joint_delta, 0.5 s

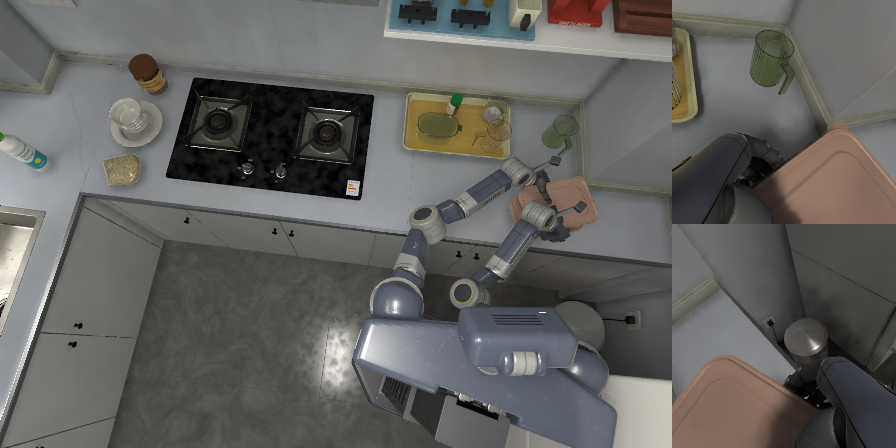R joints -54 56 61 87 -79 -85 132, 566 -222 154, 74 -18 -65, -56 -70 -44, 64, tips 15 7 124, 21 86 125, 4 86 125, -13 87 122, -28 89 109. L joints -9 70 -50 38 63 -57 64, 647 -169 153, -23 -76 -60, -90 -7 44, 64, tips 15 -7 124, 21 -86 125, 3 -85 125, -12 -87 122, -28 -88 110. Torso joints 617. Base. Camera -53 281 1422, 27 13 -95, 35 -94 -3

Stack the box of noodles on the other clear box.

R500488504487519520511484t500500500i500482500m499493500r500500500l500500501 L490488503491509508482485t500500500i500518500m501505499r501501500l500500500 B500500500
